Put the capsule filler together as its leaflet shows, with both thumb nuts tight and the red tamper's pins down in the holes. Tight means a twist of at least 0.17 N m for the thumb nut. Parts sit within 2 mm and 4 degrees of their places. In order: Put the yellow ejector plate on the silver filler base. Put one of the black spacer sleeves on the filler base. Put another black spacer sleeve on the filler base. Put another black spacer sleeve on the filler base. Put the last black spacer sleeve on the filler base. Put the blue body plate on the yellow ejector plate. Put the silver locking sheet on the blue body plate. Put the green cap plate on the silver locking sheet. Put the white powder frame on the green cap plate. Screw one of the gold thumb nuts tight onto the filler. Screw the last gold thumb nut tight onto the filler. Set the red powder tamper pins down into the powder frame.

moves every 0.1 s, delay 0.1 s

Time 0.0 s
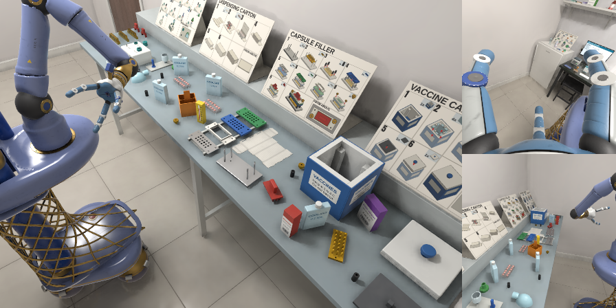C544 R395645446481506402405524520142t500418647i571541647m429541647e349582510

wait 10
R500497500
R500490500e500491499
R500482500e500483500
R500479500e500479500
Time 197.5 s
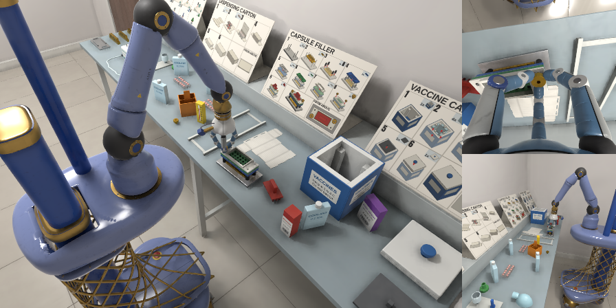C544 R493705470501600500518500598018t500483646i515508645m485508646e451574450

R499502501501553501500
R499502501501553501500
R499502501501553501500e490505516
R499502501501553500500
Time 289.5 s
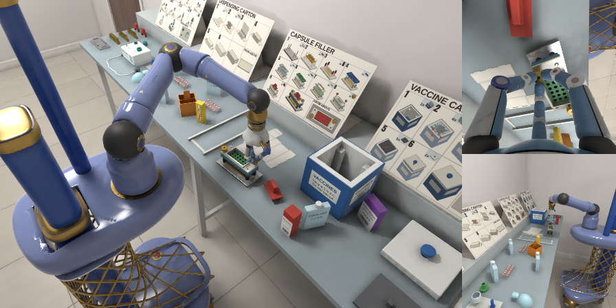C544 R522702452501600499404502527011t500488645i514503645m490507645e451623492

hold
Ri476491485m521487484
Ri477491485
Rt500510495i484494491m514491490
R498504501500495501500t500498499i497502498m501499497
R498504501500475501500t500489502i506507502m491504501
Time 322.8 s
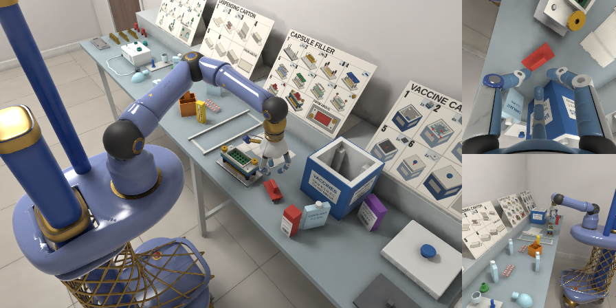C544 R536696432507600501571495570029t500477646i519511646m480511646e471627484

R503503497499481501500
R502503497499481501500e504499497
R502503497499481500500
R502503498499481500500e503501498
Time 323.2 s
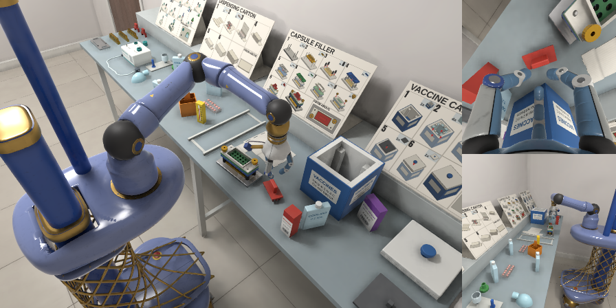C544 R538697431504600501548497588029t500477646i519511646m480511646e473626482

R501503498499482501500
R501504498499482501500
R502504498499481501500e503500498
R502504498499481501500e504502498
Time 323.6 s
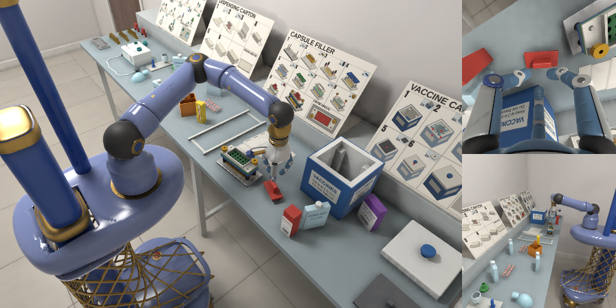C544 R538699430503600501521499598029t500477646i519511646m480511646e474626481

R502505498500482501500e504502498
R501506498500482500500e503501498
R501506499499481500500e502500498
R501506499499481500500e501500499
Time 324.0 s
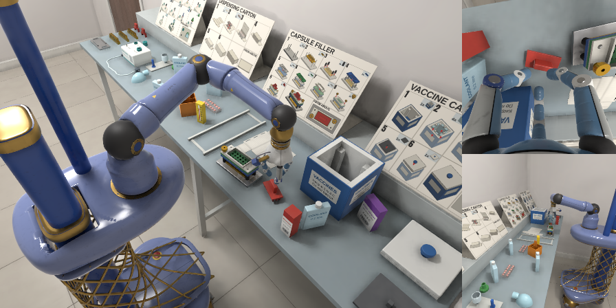C544 R539701429501600500492500600029t500477646i519511646m480511646e476627480

R501507499500482501500e503501498
R500511500500486501500e503504499
R500513500500490500500e501506501
R500509500500495499500
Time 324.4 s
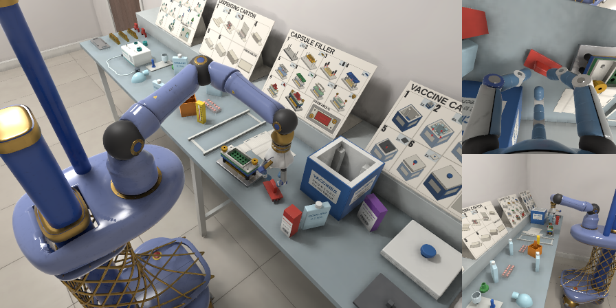C544 R539706429500600500468500595029t500477646i519511646m480511646e477628480

R500504500
R499501500500500500500
hold
hold
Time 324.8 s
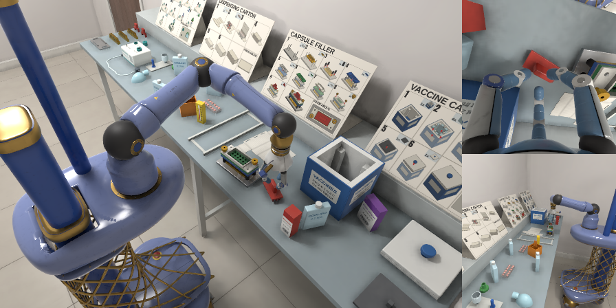C544 R539707429500600500466500594029t500477646i519511646m480511646e477629480

hold
R501505500500501500500
R502511501500502500500
R502515501
R501517500
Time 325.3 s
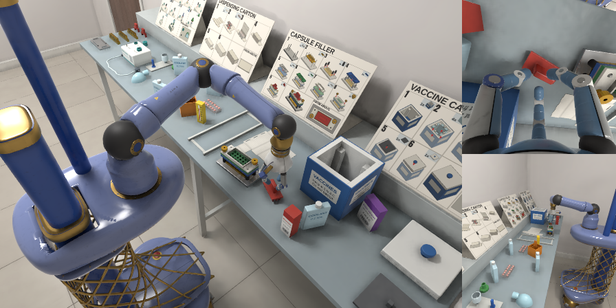C544 R539711429500600500467500594030t500477646i519511646m480511646e478631480

R500513499e502508500
R500508500e501508501
hold
hold
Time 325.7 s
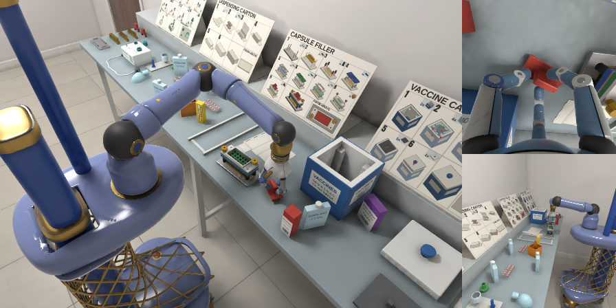C544 R539716429500600500467500595030t500477646i519511646m480511646e479633480

hold
Rt500505500i496497500m504498500
Rt500511500i491495500m509495500
Rt500502499i497498499m503498499
Rt500506497i492495496m509495496
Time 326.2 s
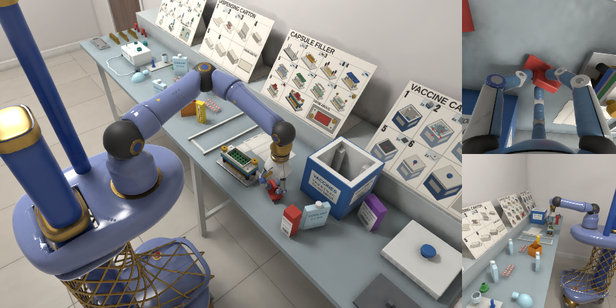C544 R539716429500600500467500595018t500484647i515509647m485509647e479633480

Rt500499500i500499500m503498500
Rt500498501i501501501m499501501
Rt500502499i495498498m504498498
Rt500507496i489495494m510495494
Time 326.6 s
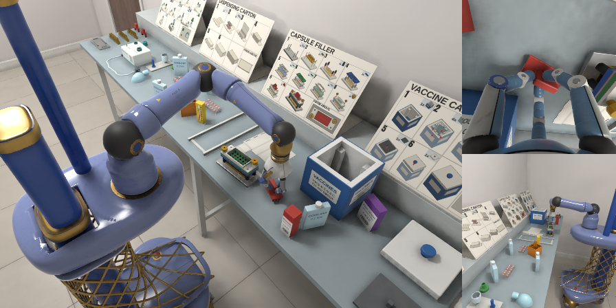C544 R539716429500600500467500595017t500483646i515508646m486508646e479633480

Rt500510496i487493493m512493493
Rt500508497
Rm512494494
Rm512494493
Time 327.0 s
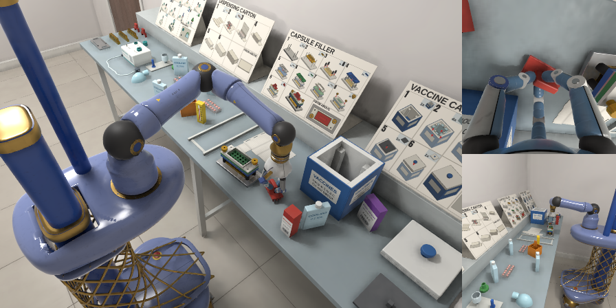C544 R539716429500600500467500595013t500486645i513507645m487506645e479633480

hold
R500493500t500507496
R499481500
R498469501501497497500
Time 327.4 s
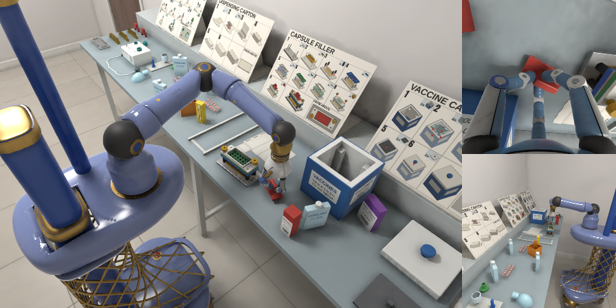C544 R539714429500600500467500595012t500486645i513507645m488506645e478631480

R496460503502494492500e484477506
R493457507502492489500
R489458512501491488500
R485464518501490490500e464476513
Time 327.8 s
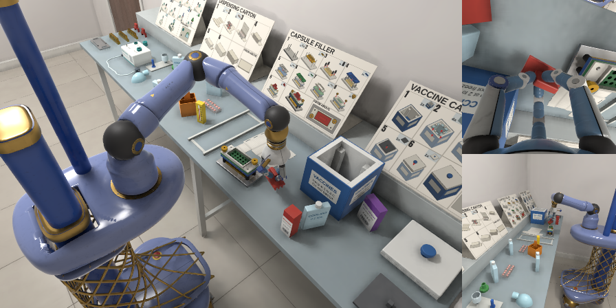C544 R538696432513599503458503591012t500485644i513506645m488506645e467619484

R479471526502488492500e461482513
R476479533501488498500e461487512
R473489536499488505500t500507497i488495493m512495494e467493510
R473497538498488510500e473498509
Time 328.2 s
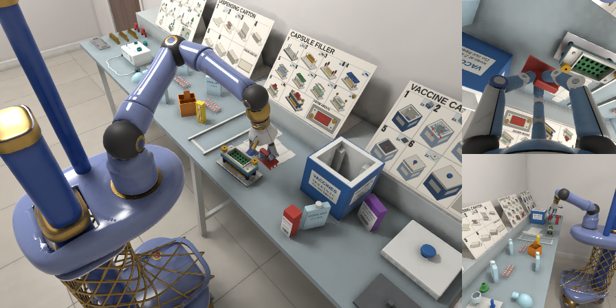C544 R528685444520598507444505582012t500486644i513506645m488506645e450613489

R474501538497489512500e478502508
R476505534497491512500e483505507
R479510530497493509500e485506506
R486514522498495506500e490507505
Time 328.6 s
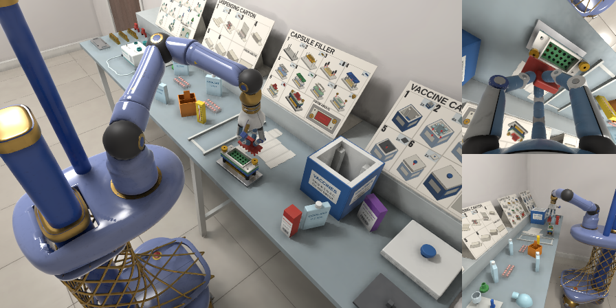C544 R517686459504600505431499573012t500486645i513507645m488507645e441615493

R493517511e498508503
R498515503500499502500e502507502
R500508501
R500502500
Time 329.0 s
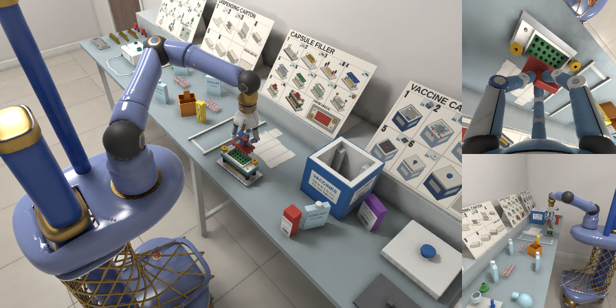C544 R514692464499600503429497570012t500486645i513507645m488507645e440618494

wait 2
R500500500
hold
R498502496
R493505490500502500500
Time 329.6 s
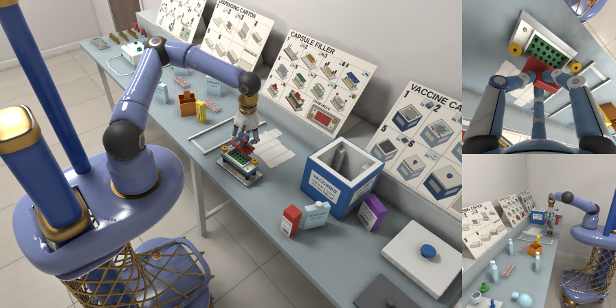C544 R514693464499600504429497570012t500486645i513507645m488507645e440618494

R491506487
R493506489500502499500
R496506493
R498508497e501507502
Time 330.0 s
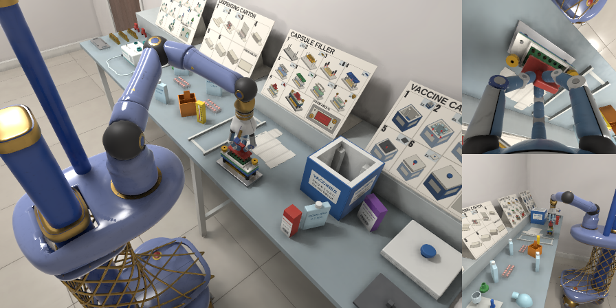C544 R511696459500600504431497572012t500486645i513507645m488507645e440618494

R499508500
R500507500
R500505500
R500504500
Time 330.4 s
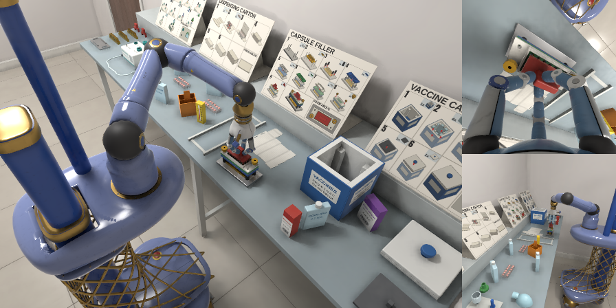C544 R510699458500600504431498572012t500486645i513507645m488507645e440620494

R500503500
R500502500
R500502500i487496494m513496493
R500503500
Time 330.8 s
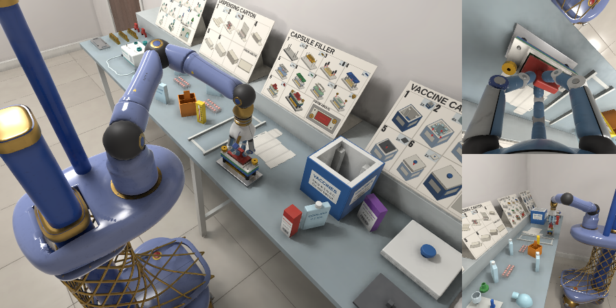C544 R510700458500600503431498572012t500486645i513507645m488507645e440620495

R500503500
hold
hold
hold
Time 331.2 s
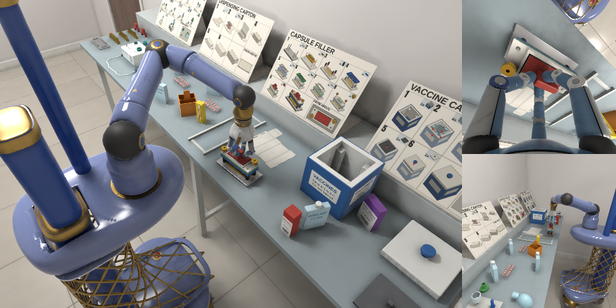C544 R510701458500600503431498572012t500486644i513507645m488507645e441621495

R500503500
R500506500
R500506500
R500504500
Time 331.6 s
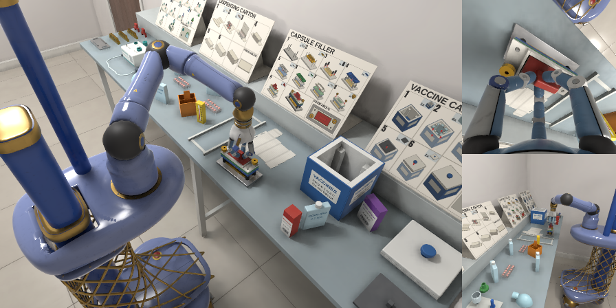C544 R510703458500600503431498572012t500486644i513507645m488507645e441621495

hold
hold
R500502500t500503499i493497497m507497497
Rt500500501i499500500m501500500
Rt500499500i501500500m499500500
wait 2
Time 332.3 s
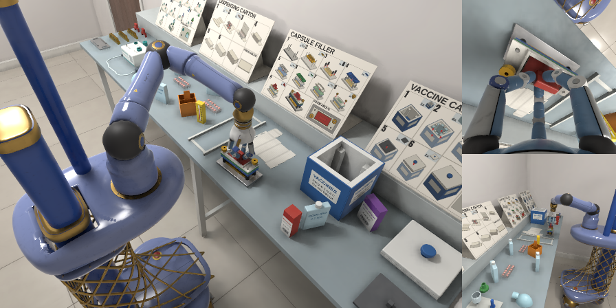C544 R511704458500600504431498572015t500485645i514508645m486507645e441622495

hold
Ri499501500m501501500
R499495500e499500500
R499487500e497498500
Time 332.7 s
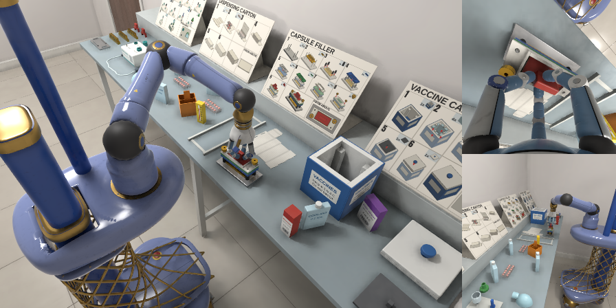C544 R510703458500600504431497572016t500485645i514508646m486508646e441622495

R500479499
R500473499m501500499
R497470498i499500499
R492472496t500498501i501500500m498501500e491488497
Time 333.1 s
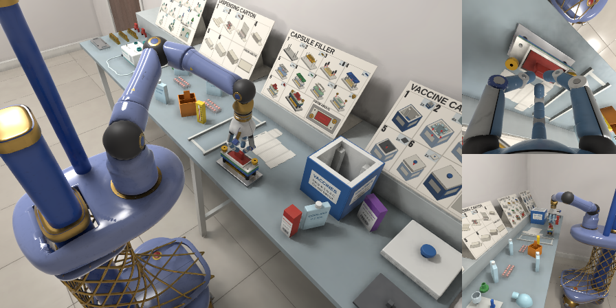C544 R510692458501600504431498572015t500485645i514508645m487508645e438616493

R491480495t500497502i502501501m497501502
R494490496t500497502i503501502
R497496498t500497501m498501501
hold
